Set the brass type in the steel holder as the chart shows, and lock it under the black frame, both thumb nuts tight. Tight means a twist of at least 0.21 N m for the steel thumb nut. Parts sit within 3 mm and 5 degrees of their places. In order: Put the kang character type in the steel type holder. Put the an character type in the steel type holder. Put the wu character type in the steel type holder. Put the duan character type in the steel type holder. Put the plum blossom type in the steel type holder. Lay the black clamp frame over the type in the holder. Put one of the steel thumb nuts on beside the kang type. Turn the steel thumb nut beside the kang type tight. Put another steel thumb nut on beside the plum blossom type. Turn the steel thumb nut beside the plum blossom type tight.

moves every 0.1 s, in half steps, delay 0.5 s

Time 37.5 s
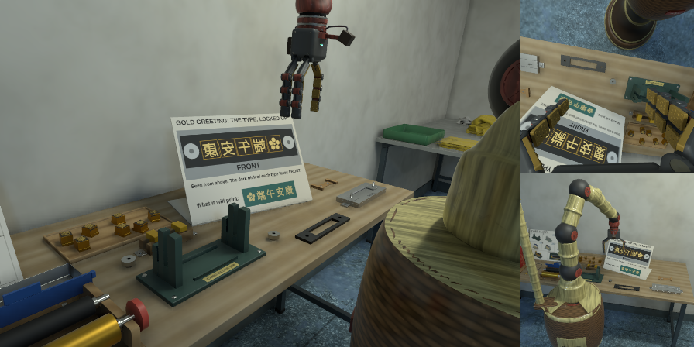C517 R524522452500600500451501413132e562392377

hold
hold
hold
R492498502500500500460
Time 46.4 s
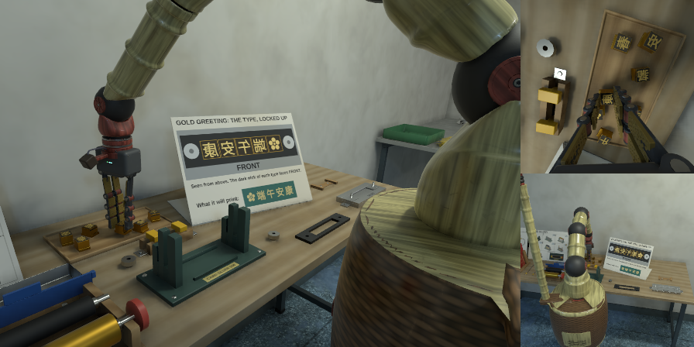C517 R422588445500600501408500538023e491447403

R630474546500444498500
R631482548500444498500
R630488552500444498500
R628492557502446498500
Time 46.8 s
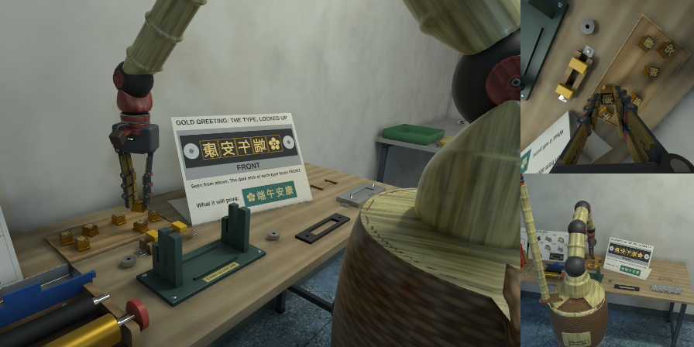C517 R436574450499600501400499502023e504433405

R629498559502448498500
R627500559502448498500
R625504561502448498500
R624504564502448498500
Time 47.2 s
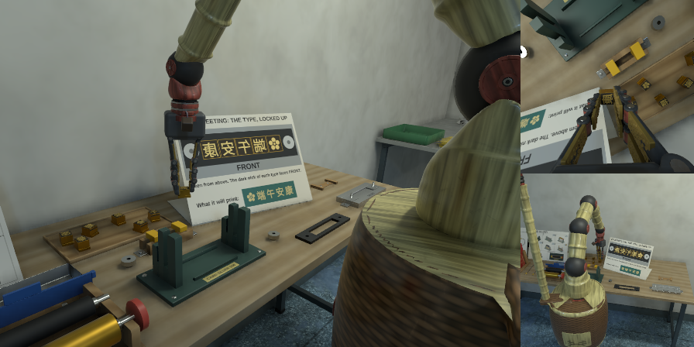C517 R463570460499600500408499462023e518424409

R624504564502448498500
R624504564502448500500
R624506564502446500500
R624506564502446498500
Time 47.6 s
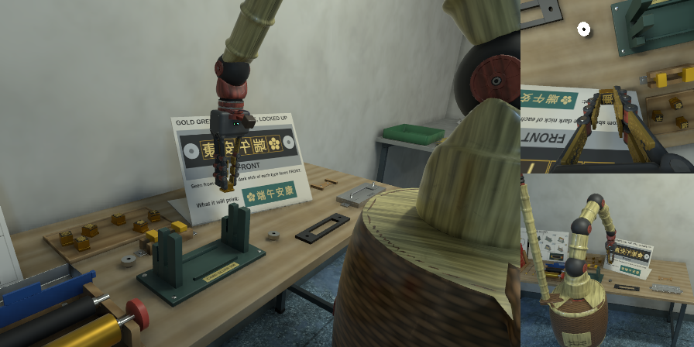C517 R489570472499600500428499431023e532421416

R622506564502448498500
R622506564502448498500
R624506564502446500500
R624504564502444500500
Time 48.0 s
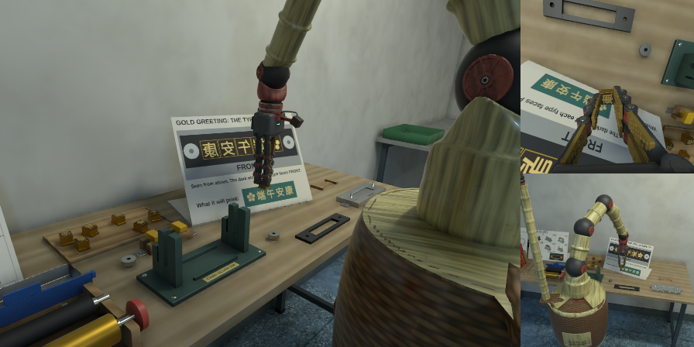C517 R514571485498600499458499409023e545422424

R624506564504444499500
R624508564504444497500
R623510562502442498500
R621514560502440498500
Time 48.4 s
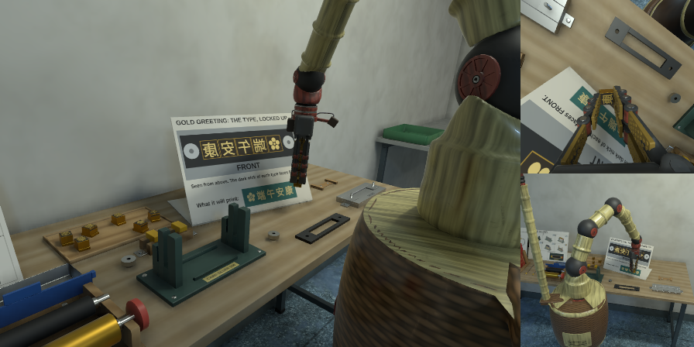C517 R539573498499600499495499400023e558426431

R607522553502442500500
R586530541502448500500
R557528527504460497500
R530524514504472497500
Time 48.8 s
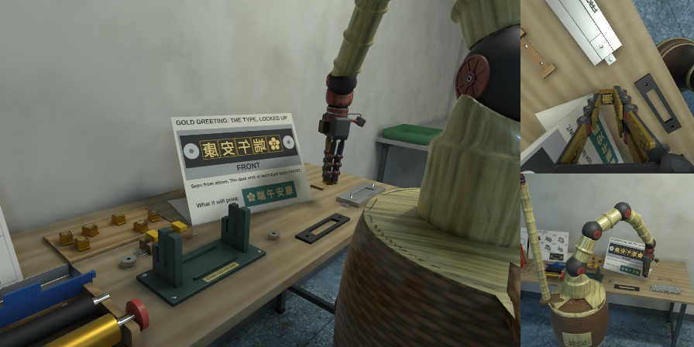C517 R561575510499600499530500405023e568430437

R511514504
hold
R502496498500500500500
hold
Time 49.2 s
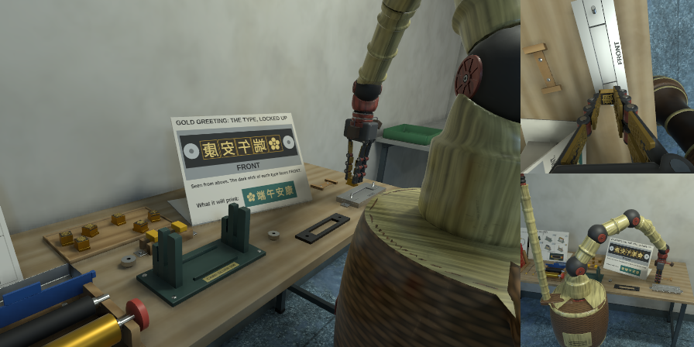C517 R585580522499600499568500427023e580440445

hold
hold
hold
R499496494
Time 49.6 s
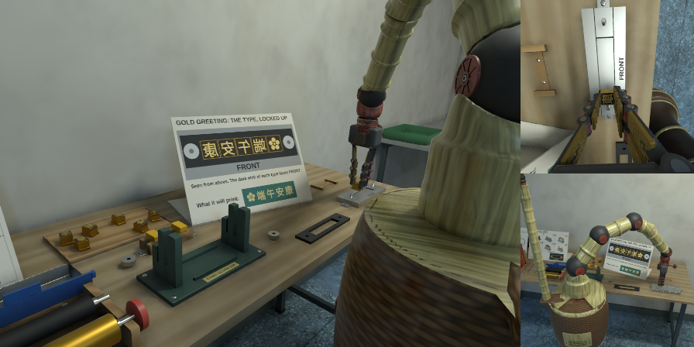C517 R587583523500600500574500433023e581442446

hold
R499496494
hold
hold
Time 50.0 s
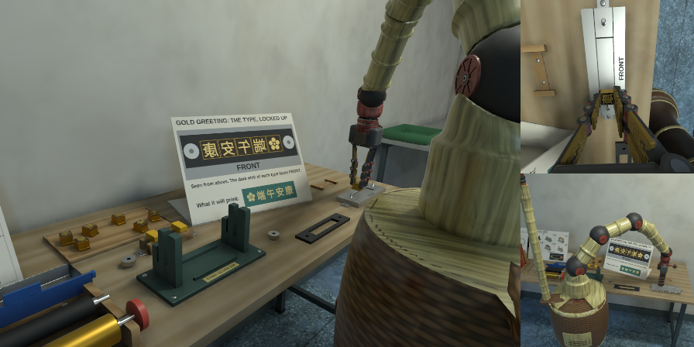C517 R587583523500600499574500433023e581442446

hold
R502500498
R502506498500498500500
R502512498
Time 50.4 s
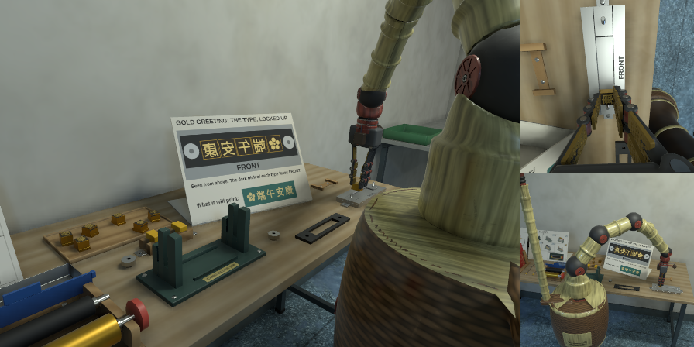C517 R587584523500600499574500433023e581442446

R502512498
R501512496
R500510498
R500510498
R500508498
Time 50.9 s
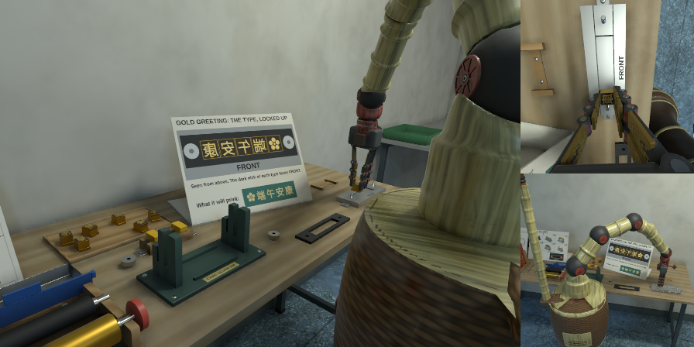C517 R587585523500600499575500434023e581443446

R502508498
R501508496
hold
R499504496500500500500
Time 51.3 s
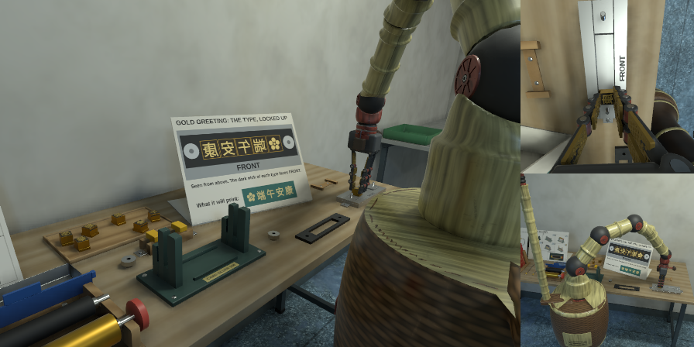C517 R587589523500600499575500434023e581445448

hold
hold
R499506496500500500511
hold
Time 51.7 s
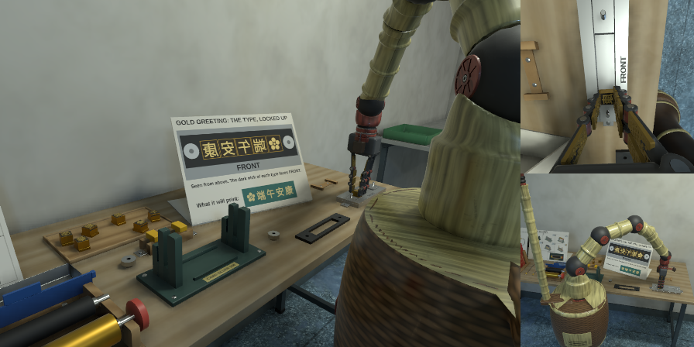C517 R587590523500600500575500433023e581446448

hold
hold
hold
hold
R501488496
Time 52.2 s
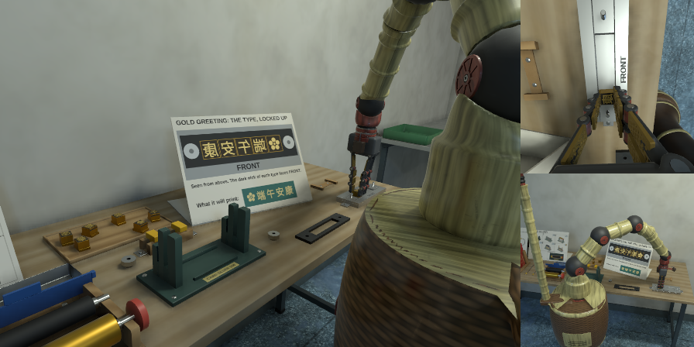C517 R587590523500600500575500433023e581447448

R499476494
R490460492500502500500
R476442485
R451436473500502500500
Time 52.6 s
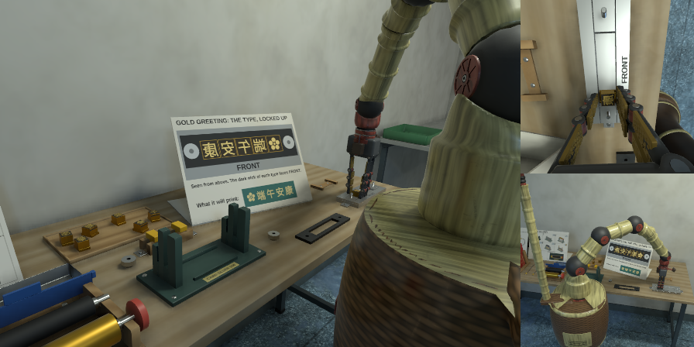C517 R587592523500600500575500434034e581447448

R424444459500504500500
R401460447
R390472442498502500500
R385482438498502502500
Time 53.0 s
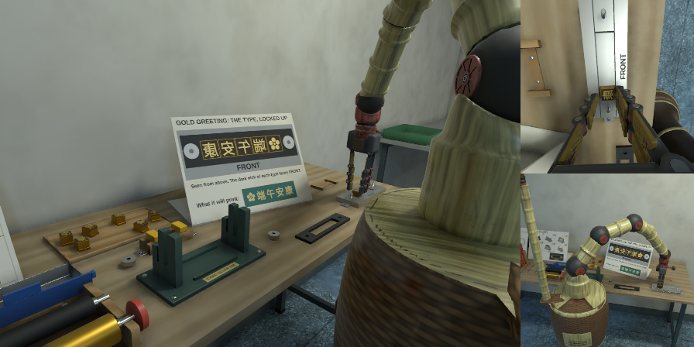C517 R584585521500600500574500433034e579442446

R382486437498504502500
R384488435
R386488434500502500500
R386490434500502502500
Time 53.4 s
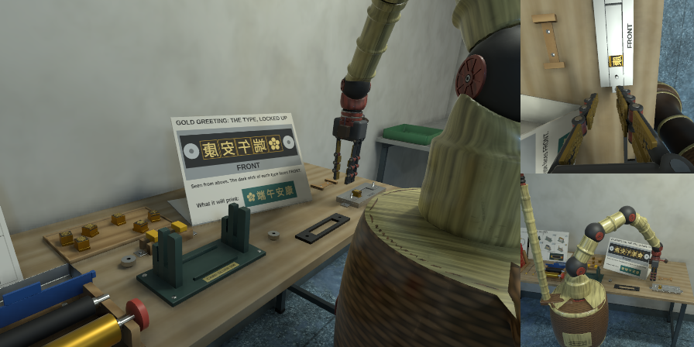C517 R566576512500600500573500431034e569431438

R386488432498504502500
R386488432
R386488432
R386488434500502502500
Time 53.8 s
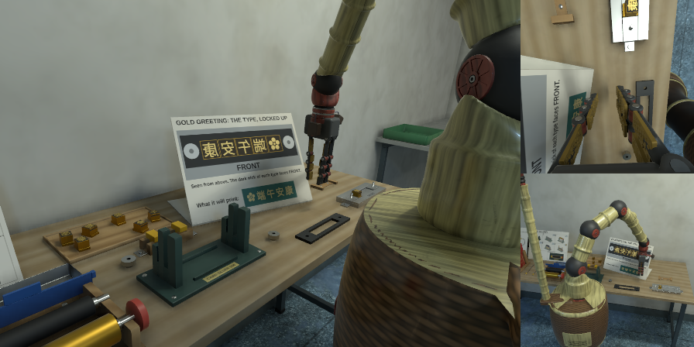C517 R542574500501600500571500430034e556426431

R386488434
R387488432498502502500
R386490432498502500500
R384490435498504502500
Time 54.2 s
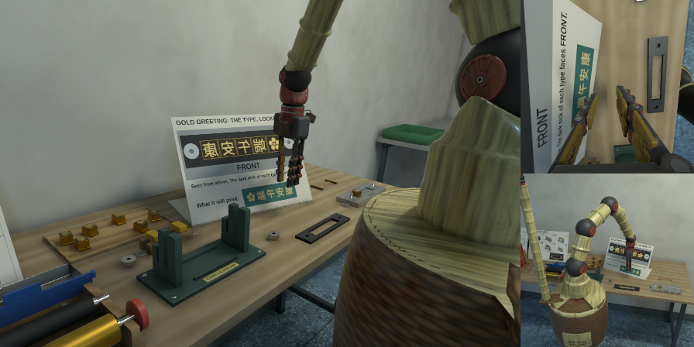C517 R518572486500600500570500429034e544423423

R382492437
R384494436498502502500
R383496439
R381498441500502502500
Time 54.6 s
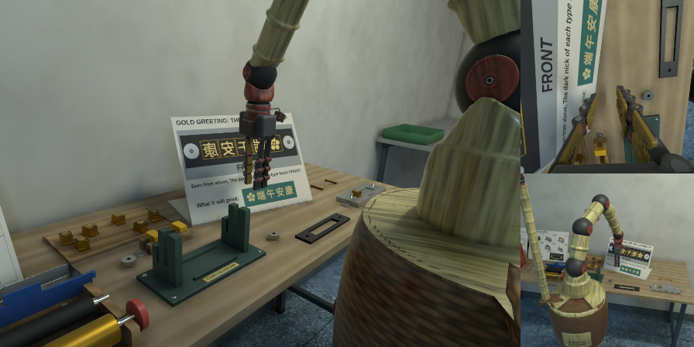C517 R494571473501600500569500427034e532421415

R378500444500504502500
R378502446
R377504450498502502500
R379508452498504502500
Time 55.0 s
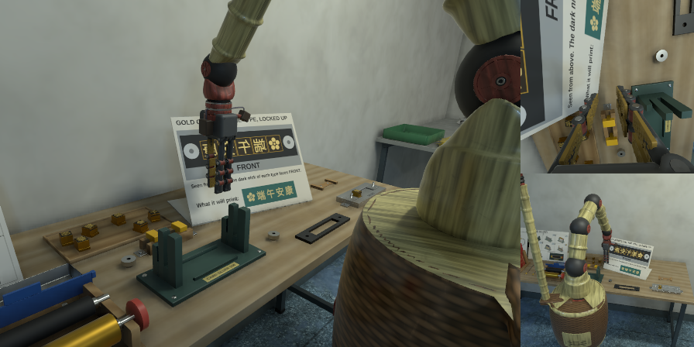C517 R470570460501600500567500426034e520423408

R378508452
R379512450498502502500
R379514450500502502500
R381520451500504502500
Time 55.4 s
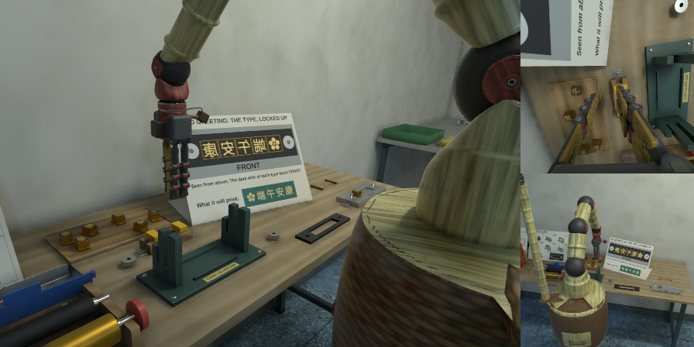C517 R445571450501600501566500425034e507429403

R384526453
R397534458498504502500
R415542465
R442540477501504504500
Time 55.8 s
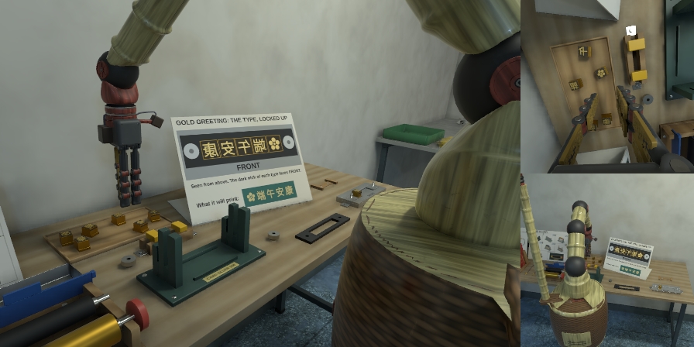C517 R419574440501600500564500423034e493440398

R469532488501502504500
R487518497
hold
hold
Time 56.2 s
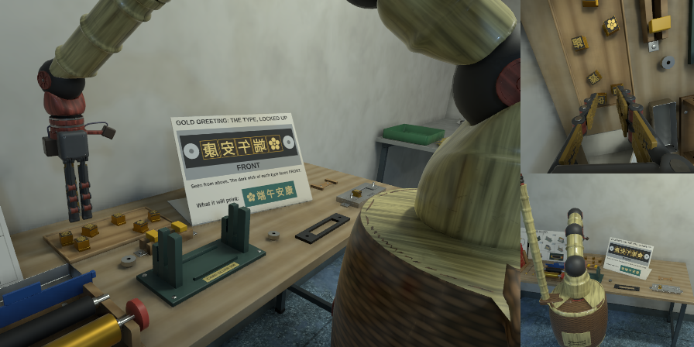C517 R397581431501600500562499422034e480457394

hold
hold
hold
R505498503
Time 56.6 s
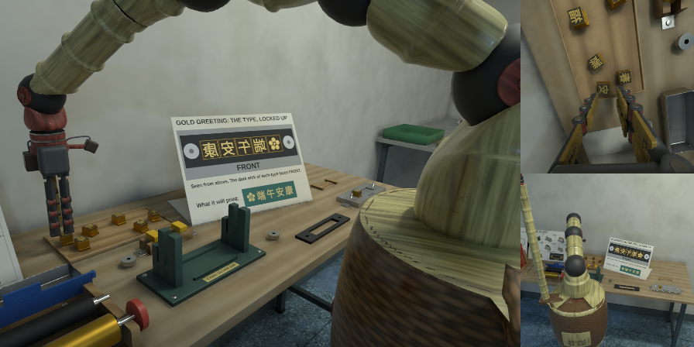C517 R392586429500600500561500421034e477463393

hold
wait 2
R503500504
R499506506500502500500
R500516508
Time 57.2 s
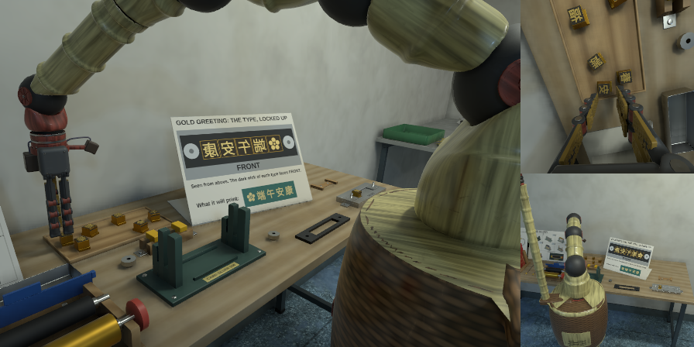C517 R392586429500600501561501421034e477463393

R501524506
R502522502
R502510500
R502502500
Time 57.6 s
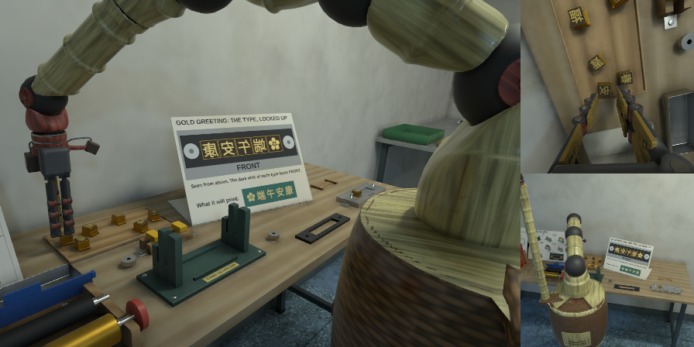C517 R392587430500600501561500421034e477464394

hold
R504496501500500500482
hold
hold
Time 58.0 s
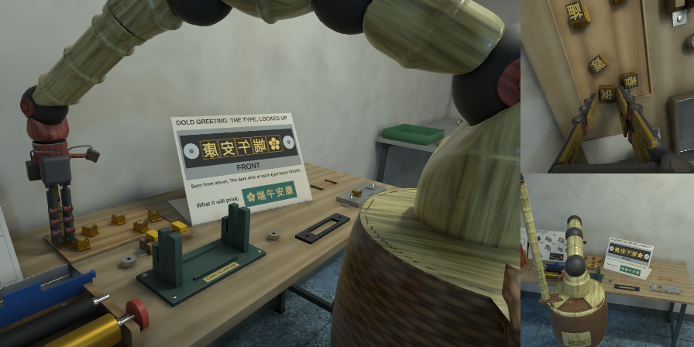C517 R392592431500600500561500421034e476468394

hold
hold
hold
hold
hold
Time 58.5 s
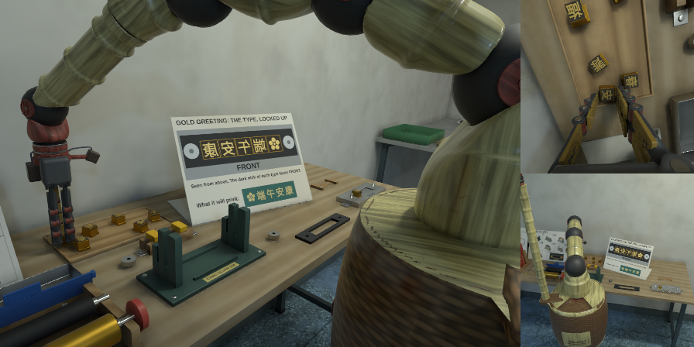C517 R392592431500600501561500421034e476468394

hold
R502496500500500500490
hold
hold
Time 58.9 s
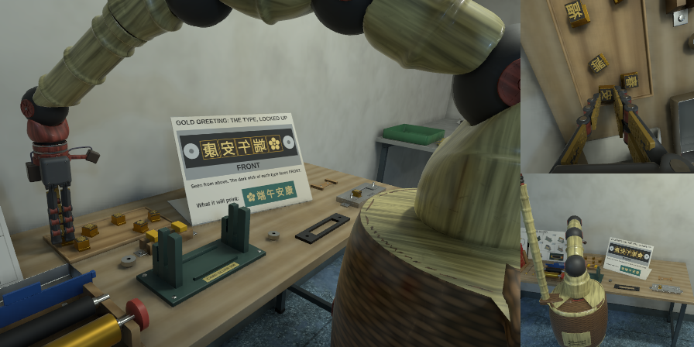C517 R392592431500600501561500421024e476468394

hold
hold
hold
R506484501500506502500
R509468502500512502500
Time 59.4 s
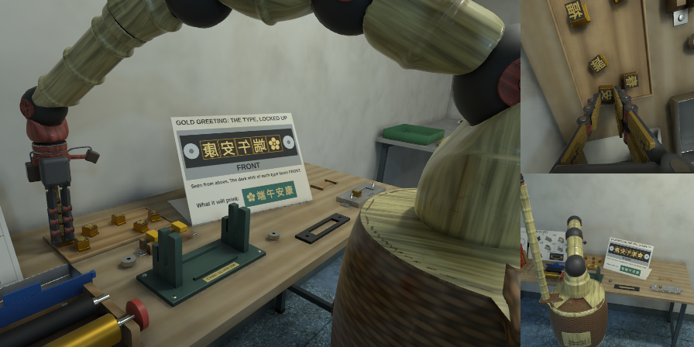C517 R392592431500600501561500421023e476468394

R518442506500522500500
R533426513498532498500
R563428526498542500500
R594440537500548500500
R616456547500548498500
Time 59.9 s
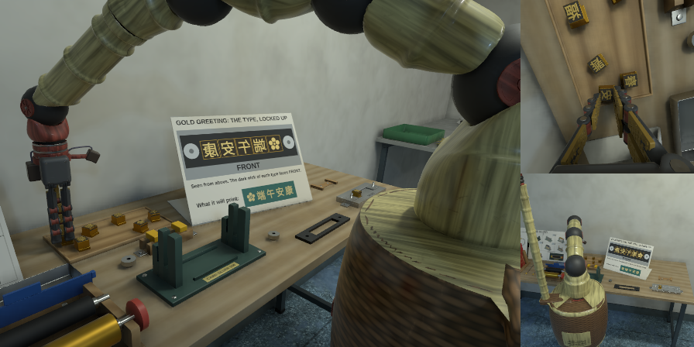C517 R392591431500600501558501419023e476468394

R625464551500548498500
R627474551500546498500
R627478551500546498500
R629480550499546496500
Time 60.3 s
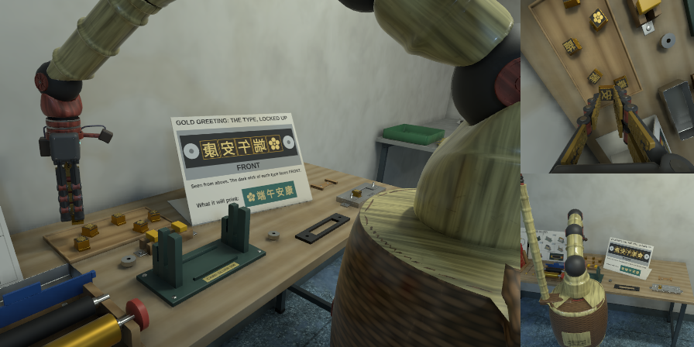C517 R401578434499600501537501407023e482455395

R631482550500546498500
R630484552500544498500
R630488554500544498500
R628492557500546498500
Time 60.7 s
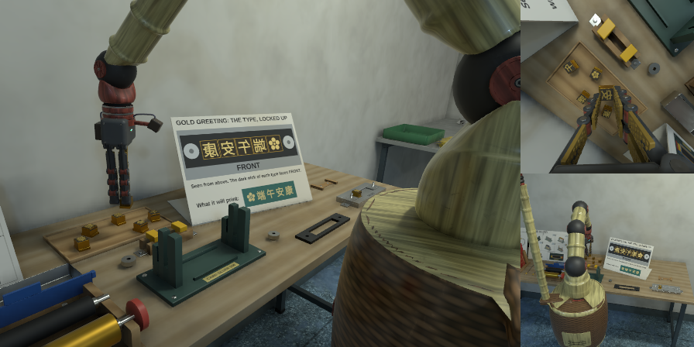C517 R426572444499600501504501400023e496438399

R628496557500546498500
R625498559500544498500
R625500559500544498500
R623502560502546498500
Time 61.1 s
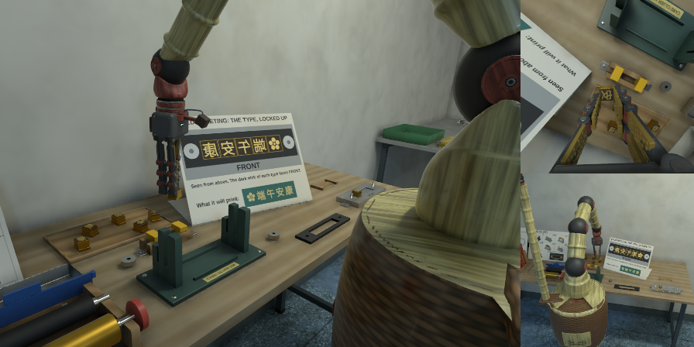C517 R456569456499600500468500405023e514426406

R623502562502546498500
R623504562500544498500
R624502564500544498500
R622502564502546498500
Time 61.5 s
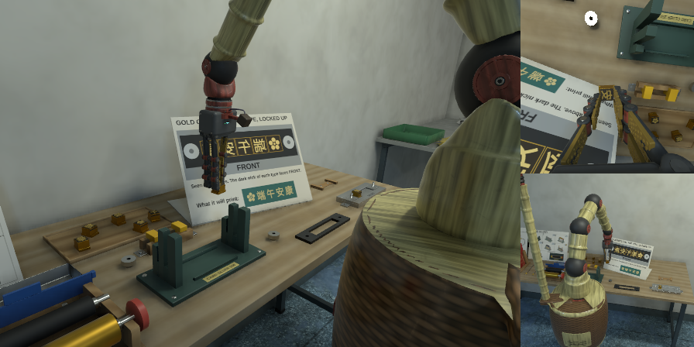C517 R482569468499600499440499420023e527422412

R620502565502548498500
R620502565502548498500
R620502567502548498500
R622502566502548498500
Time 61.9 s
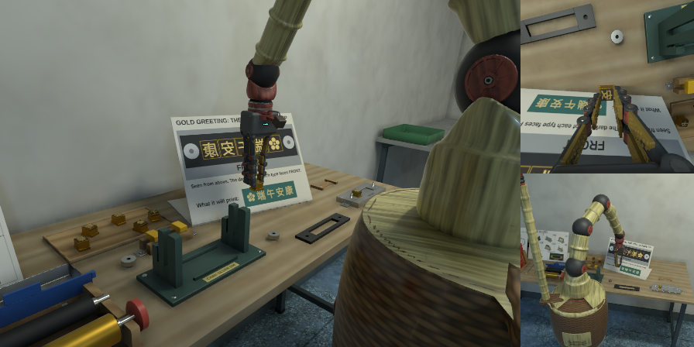C517 R504570479499600499420499440023e537421418

R620504567500550498500
R621504569500550498500
R619504569502550498500
R619504569502550498500
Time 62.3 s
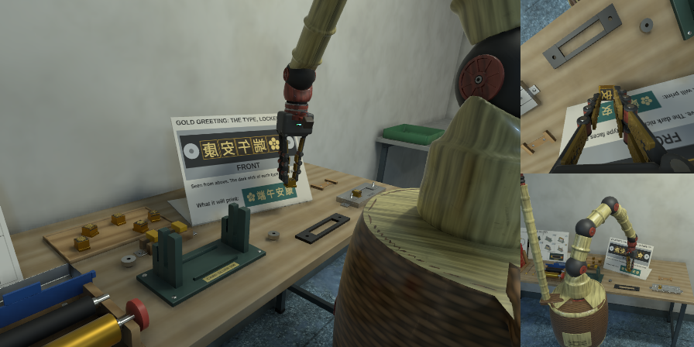C517 R532572494499600500403499475023e552424427

R621506569502550498500
R619510569502550498500
R614516566502550498500
R600526559502548498500
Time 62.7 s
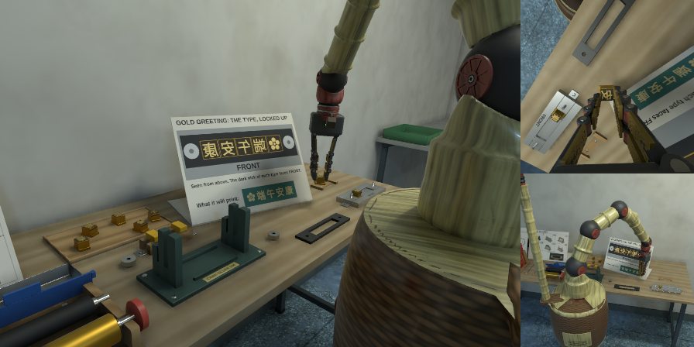C517 R557573508499600499401499511023e565429435

R582534548502544500500
R551532530502534500500
R528524515504520497500
R509510504504510497500
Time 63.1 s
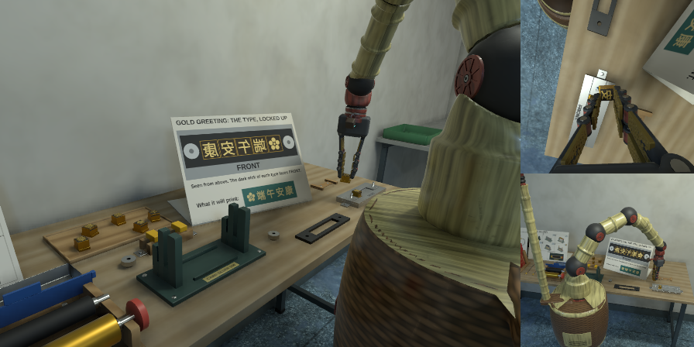C517 R578575520499600499409500541023e575435441

Re503508516
R500496498500500500500
hold
hold
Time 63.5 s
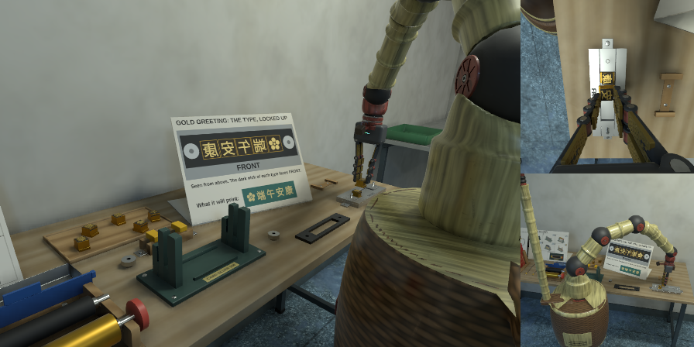C517 R593583529500600499425500566023e584446448

R498498498500498500500
R496500499
R497506496
R499510496
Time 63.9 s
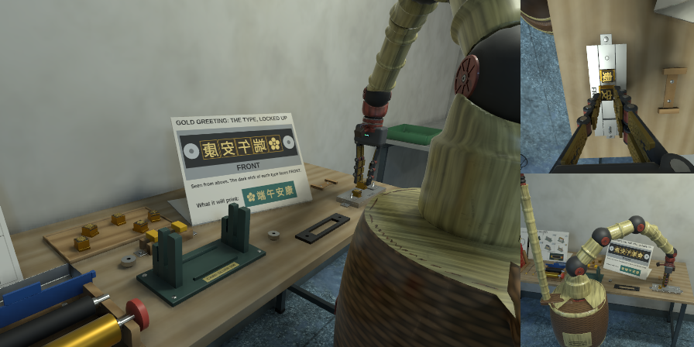C517 R593584529500600500426500567023e584447449

R499512496
R499510496
R499510496
R501510496
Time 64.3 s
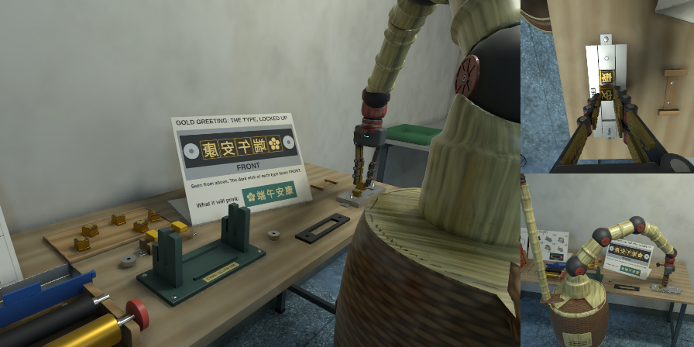C517 R593585530500600499425501566023e584447449

R501508496
R501506496
R499504496
R501504496
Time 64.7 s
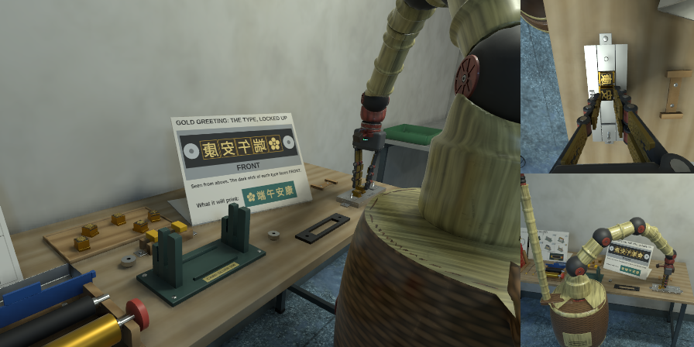C517 R593588529500600499425501566023e584449450

hold
hold
R501502496500498500511
hold
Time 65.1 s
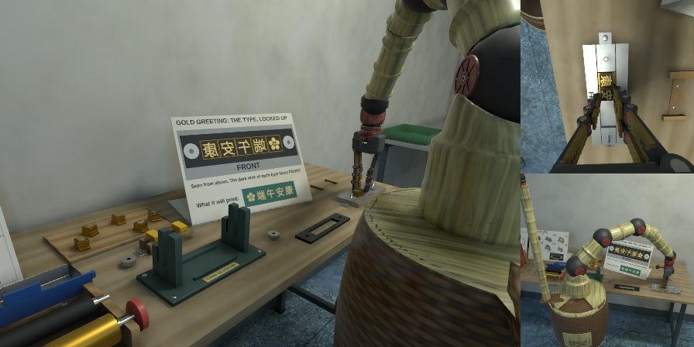C517 R593590529500600499425501566023e584450451

hold
hold
hold
R500494498
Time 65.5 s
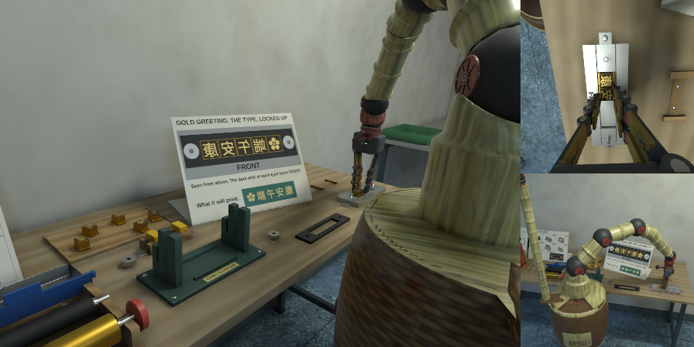C517 R593590529500600500425500566023e584451451

R500488498
R497476496500502500500
R488458492
R474442483500502500500
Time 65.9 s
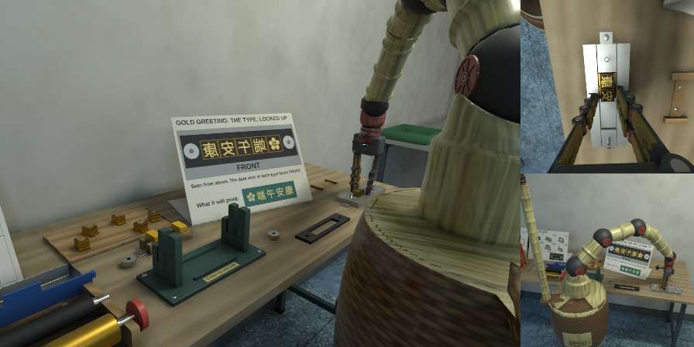C517 R593591529500600499424500566034e584451451

R448436468500502500500
R420442451500504500500
R397456440500504500500
R388466434500504500500
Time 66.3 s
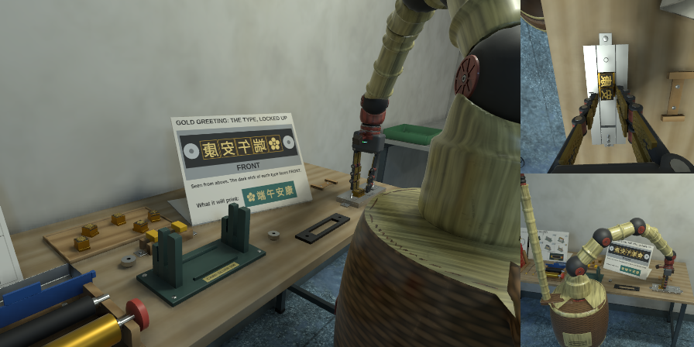C517 R592588529500600500425500566034e584450450

R385476430498504500500
R385480430498504502500
R385484428498504502500
R385484428
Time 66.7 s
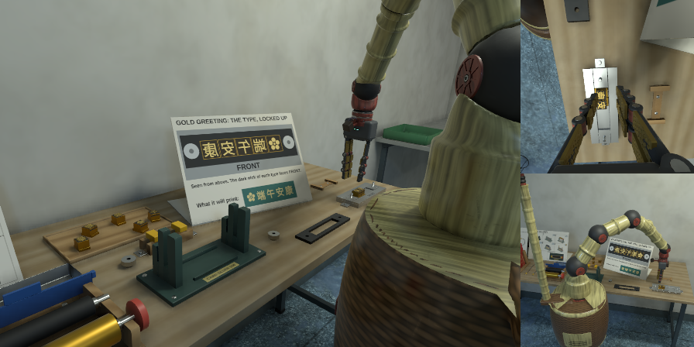C517 R577576520501600500427500568034e575436442

R385486428498504502500
R385488428
R385488428498504502500
R383490429
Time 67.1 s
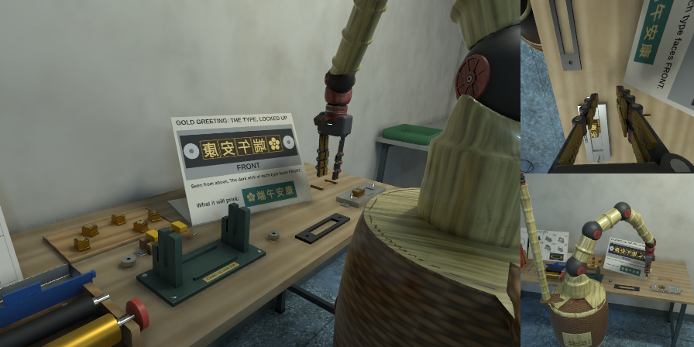C517 R556573508501600500428500570034e566429436

R383490429498502500500
R383492429498502500500
R383492431498504502500
R383492431
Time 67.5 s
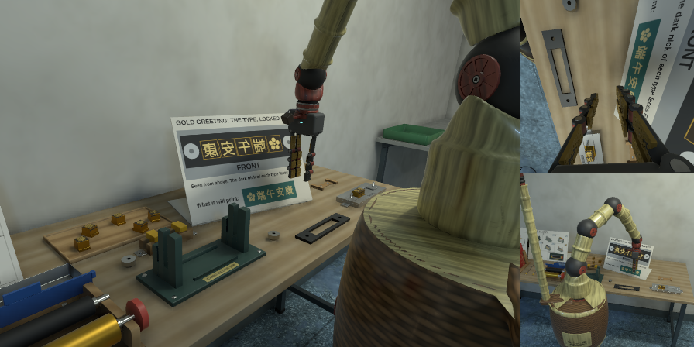C517 R529570492500600500430500572034e550422425

R383490431
R381490431500502502500
R380494435
R377498438498504502500
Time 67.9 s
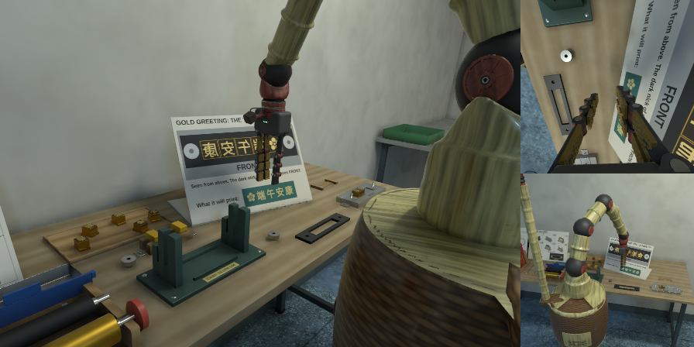C517 R504569478501600500432501573034e538420418

R375504449
R371510462498504502500
R374524486500504502500
R382542513500506502500
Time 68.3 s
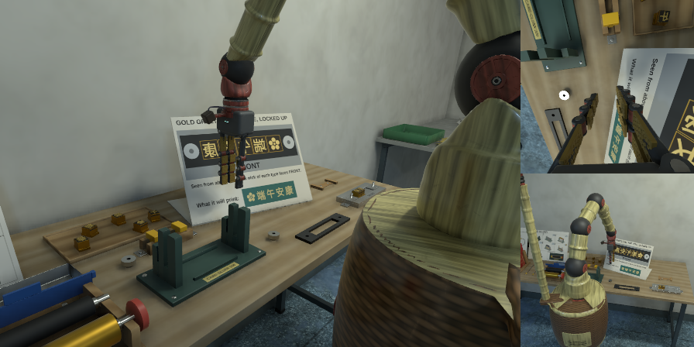C517 R480568465501600501433500574034e525421410

R403556537500508502500
R431562549498510502500
R457552546499508504500
R478538531
